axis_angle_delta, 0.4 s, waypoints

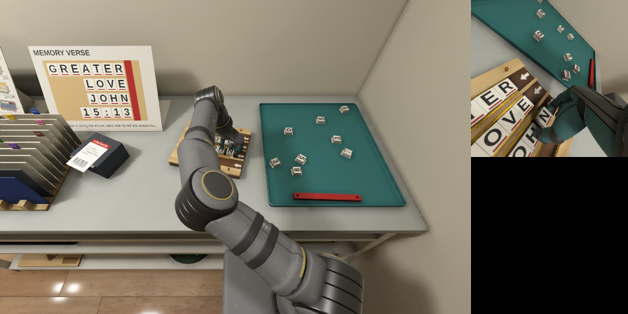R 496 178 46, 7 27 -96, -23 -93 -28, 23, tips 13 14 104, 12 64 106, 5 37 60. Base. Head 0 53. Camera 14 159 635, 61 0 -79, 0 -100 0

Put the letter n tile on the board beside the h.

position: 0.3 1.4 -0.1; rotation: 0.84 0.12 0.53 0.1; gripper: 2.4; thumb: 0.0 0.0 0.0; index: 0.0 0.0 0.0; middle: 0.0 0.0 0.2
